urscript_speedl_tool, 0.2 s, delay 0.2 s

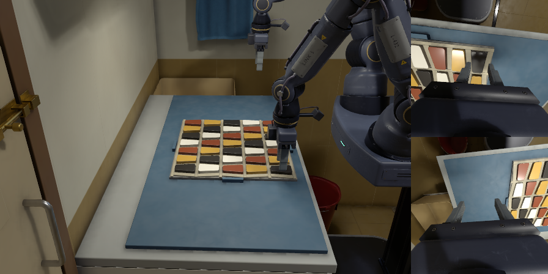R 194 456 1409, -1 100 0, -5 0 -100, 70. L 209 591 933, 1 100 0, -3 0 -100, 40. Base. Camera 650, -1 48 88, 100 2 0

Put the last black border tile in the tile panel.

speedl(in_tool([0.000, 0.000, 0.000, 0.00, 0.00, 0.00]), a=5) # right
rq_move(93) # right
speedl(in_tool([-0.040, 0.177, -0.135, 0.00, 0.00, -0.01]), a=5) # left
rq_move(93) # left
set_base([0.000, 0.000, 0.00])
